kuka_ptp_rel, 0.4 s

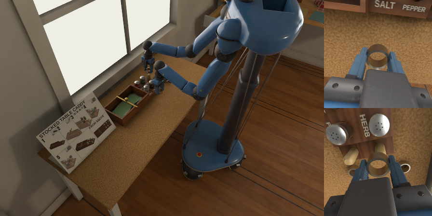R joints -9 30 72 0 -102 -61, 604 -137 889, 0 0 -100, 94 -35 0, 45. L joints -21 10 100 0 -110 -3, 463 66 882, 0 0 -100, -42 -91 0, 45. Torso joints 717. Base. Camera 164 1269 2050, 15 -66 -74, -97 -24 1

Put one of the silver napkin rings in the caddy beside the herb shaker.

R: PTP_REL {A1 0.52, A2 -0.09, A3 -3.50, A4 -0.11, A5 3.64, A6 -0.98}
R: GRIP(34.9)
L: GRIP(34.9)
